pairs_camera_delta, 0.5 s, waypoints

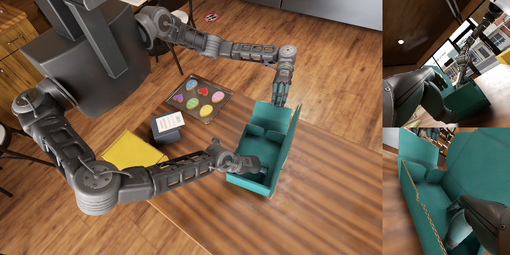R 217 168 853, 15 55 82, 98 -19 -5, 96, tips 15 -12 123, 21 104 125, 4 107 125, -13 107 121. L 335 -99 890, -13 97 21, 33 -16 93, 62, tips 15 -9 125, 21 -86 126, 4 -86 125, -13 -87 122. Base. Camera 839, -14 -56 -82

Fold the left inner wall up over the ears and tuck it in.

R: position x=-6 y=+9 z=+13 rotation rx=-0.2 ry=-2.8 rz=+2.1 thumb thumb_x=+0 thumb_y=+0 thumb_z=+0 index index_x=+0 index_y=+1 index_z=+0 middle middle_x=+0 middle_y=-4 middle_z=+2 ring ring_x=+0 ring_y=+0 ring_z=+0 | L: position x=-9 y=+75 z=+11 rotation rx=-3.3 ry=+3.2 rz=+2.0 grip=+2 thumb thumb_x=+0 thumb_y=+2 thumb_z=+0 index index_x=+0 index_y=-1 index_z=+0 middle middle_x=+0 middle_y=-1 middle_z=+0 ring ring_x=+0 ring_y=+0 ring_z=+0 | base forward=+0 left=+0 turn_left=+0.0
